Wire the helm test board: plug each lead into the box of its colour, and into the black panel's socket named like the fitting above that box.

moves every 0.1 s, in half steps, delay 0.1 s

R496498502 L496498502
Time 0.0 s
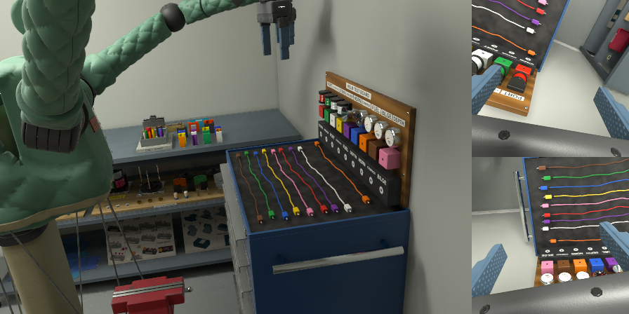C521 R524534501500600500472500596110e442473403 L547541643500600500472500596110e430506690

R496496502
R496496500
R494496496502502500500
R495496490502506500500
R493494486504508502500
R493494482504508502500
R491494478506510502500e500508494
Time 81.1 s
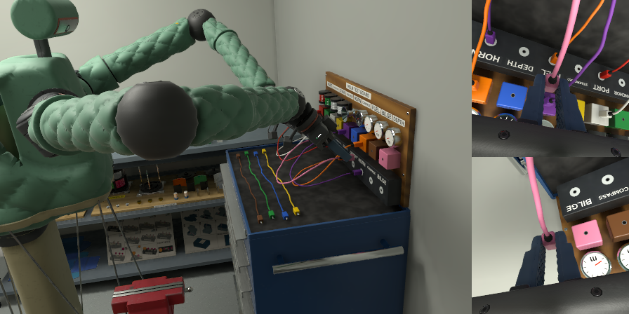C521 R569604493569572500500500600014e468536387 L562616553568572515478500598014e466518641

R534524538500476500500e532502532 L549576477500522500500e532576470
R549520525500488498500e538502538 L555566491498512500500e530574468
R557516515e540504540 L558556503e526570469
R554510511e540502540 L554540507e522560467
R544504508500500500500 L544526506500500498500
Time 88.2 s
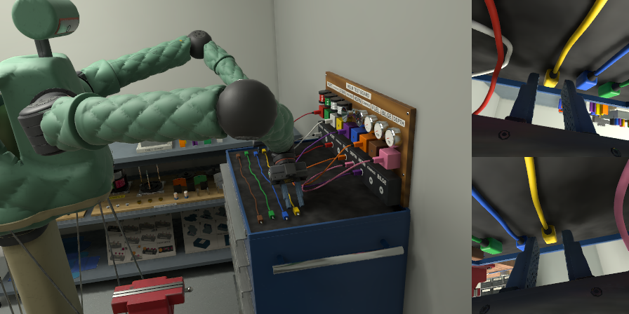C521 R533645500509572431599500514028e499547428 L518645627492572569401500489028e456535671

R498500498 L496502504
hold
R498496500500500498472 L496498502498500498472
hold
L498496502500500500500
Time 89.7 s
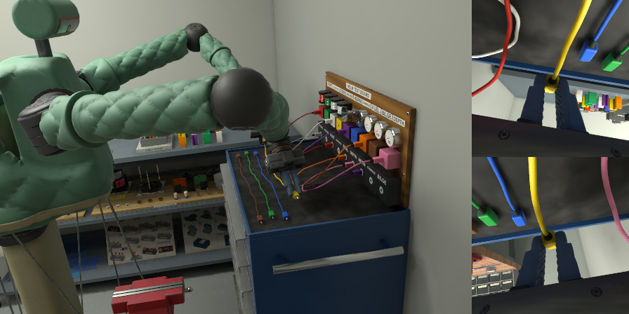C521 R533627504524572435594500534014e497537426 L519629624506572569400500509014e452524673

R510414545498462500500 L516424501500540500500e476450509
R515414553498462500500 L522424505500538500500e471454516
R521412561500460500500 L528424509500540500500e469460520
R526420571500460500500 L531432514500540498500e469466522
R530430582500460500500 L537440516500540498500e469476524
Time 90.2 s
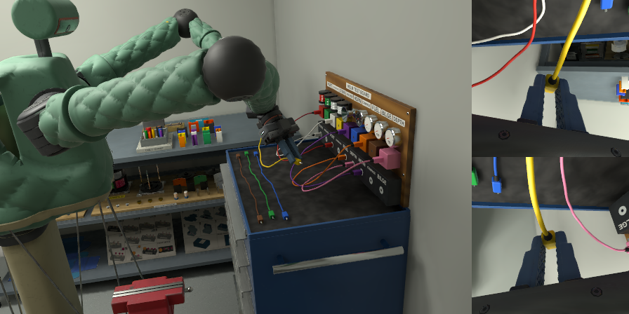C521 R539606519544572447577500564014e495524430 L527610626531572563410500544014e443510678

R533448592500460500500 L543454518500540500500e475488525
R537464596500462498500 L545468518500540500500e479500525
R539480600500462498500 L547482514500540500500e485508523
R537490604500460500500 L548492511498540500500
R535494604502458500500 L550494507498540498500e492548538
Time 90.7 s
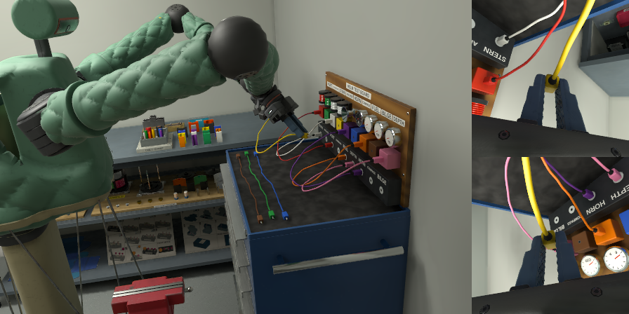C521 R549600542559572463553501585014e499519444 L538605629548572549429500570014e435507686

R533498600502460500500 L546498502500538498500e494558540
R529500596500460498500 L540504494500538498500e499546526
R525500591500460498500 L537510484500540500500
R518504583502460500500 L531520474500540500500
R516510577502460500500 L528534465500540498500
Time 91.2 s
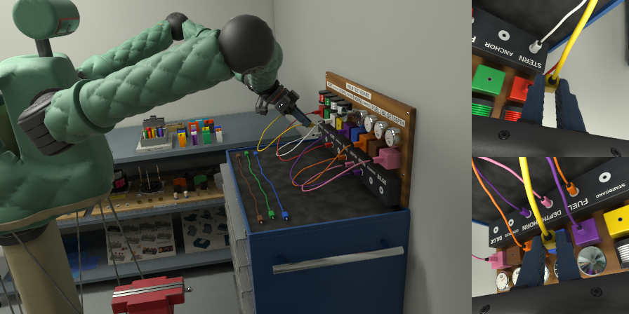C521 R557601569568572488516500599014e503519455 L550609626564572528461500592014e433516693

R514518569502462500500 L528550459498540498500e524548497
R519522563502464500500 L532562458498538500500e533548488
R527524552502468500500 L538572462500532500500e543554478
R538526538500476500500 L546576470500524500500e550564473
R551524521500486500500 L553568487e550558467
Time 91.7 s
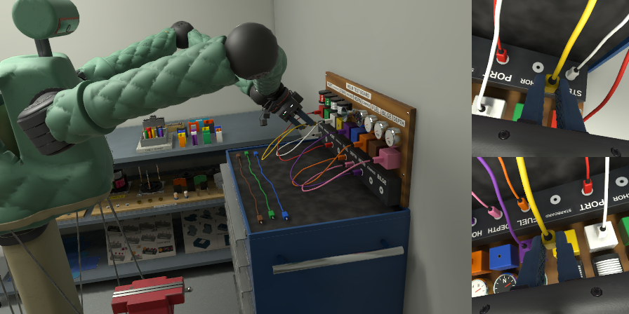C521 R563607582569572506491500600014e505524460 L559625618569572510486500599014e439527691

R559518511 L558556499500504500500e548552462
R556512505 L554538503e544544462
R544506504 L544524504e536536468
R528500503 L530510504
R514496501 L516502503
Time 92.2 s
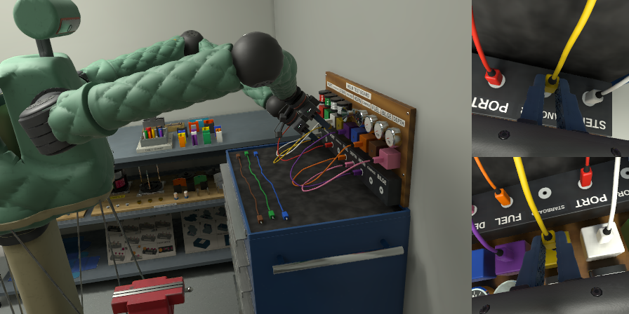C521 R576611584569572508488500599014e507528464 L573635619569572508488500599014e447534685

R506496500
L500496500
hold
hold
hold
hold
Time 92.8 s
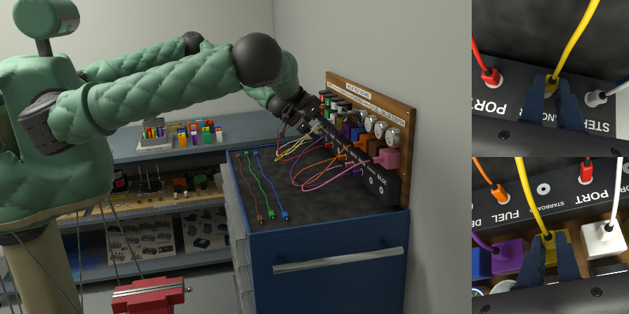C521 R578611584569572508488500599014e507528464 L574635619569572508488500599014e447535684

hold
R496498498
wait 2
R498496498
hold
R500496500 L498496498
R502496500 L502496498
R506496500 L506496498500502500500
R510498501 L510498501
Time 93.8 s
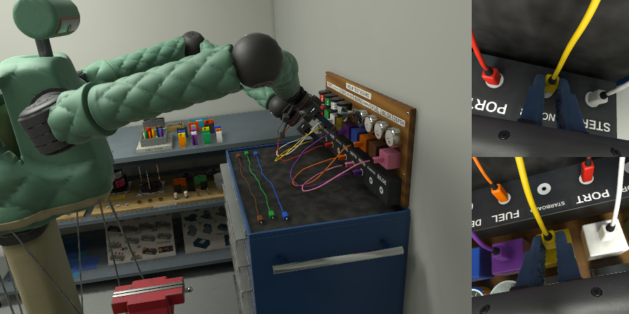C521 R579611584569572508488500599014e507529464 L575635619569572508488500599014e448535683

R512498503 L512498501
R514496503 L514498501
R516496501 L516496503
R518498501502500498500 L518498503500500498500e521516477
R520498501 L520498503e519516479
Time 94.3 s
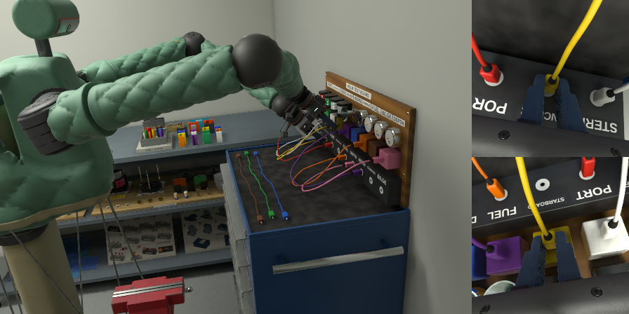C521 R581611585568573508488500599014e507530465 L577635619568573507489500599014e449536682

R522498501 L520498503e517514481
R518498501 L516498503
hold
hold
R506498500 L508498502
